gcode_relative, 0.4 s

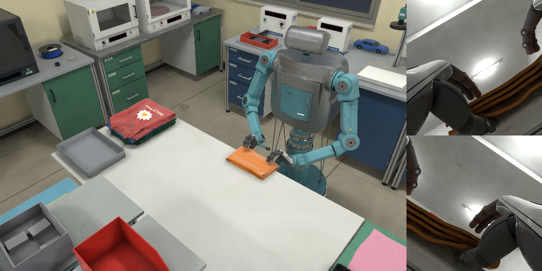R 524 -45 26, 96 24 -14, 13 4 99, 46, tips 15 15 125, 21 76 125, 4 77 125. L 527 106 20, 95 -28 -14, -13 4 -99, 44, tips 16 -8 125, 21 -63 123, 4 -71 124. Base. Camera 1669 825 1204, -55 -58 -60, -70 71 -4

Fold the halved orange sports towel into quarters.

T1 G91 G1 X-3.6 Y0.3 Z0.3 A0.0 B0.0 C0.0 S44.8
T1 M100 (thumb) 0.0 1.7 0.1
T2 G91 G1 X-5.9 Y-0.3 Z-2.4 A0.1 B0.1 C0.0 S42.4
T2 M100 (thumb) -2.8 18.7 4.2
T2 M100 (index) 0.0 -15.8 3.3
T2 M100 (middle) 0.0 -6.6 1.7
